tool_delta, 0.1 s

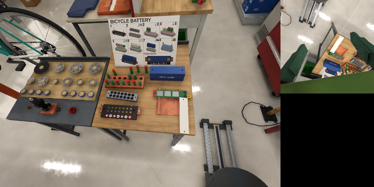R 335 281 40, 0 100 0, -80 0 -60, 104. Camera 727, -11 88 47, 99 12 0

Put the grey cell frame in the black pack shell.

R500500524
